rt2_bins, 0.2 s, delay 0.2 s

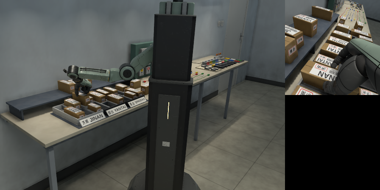R 30 654 43, 20 33 -92, 87 -50 1, 25, tips 19 26 149, 20 86 150, 8 54 76, -13 52 68. Base. Camera -1602 -93 666, 93 17 -34, 19 -98 3

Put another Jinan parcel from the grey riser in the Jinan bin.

0 127 126 115 132 124 128 234 128 128 128 128 128 128 128 128 128 128 128 128 128 128 128
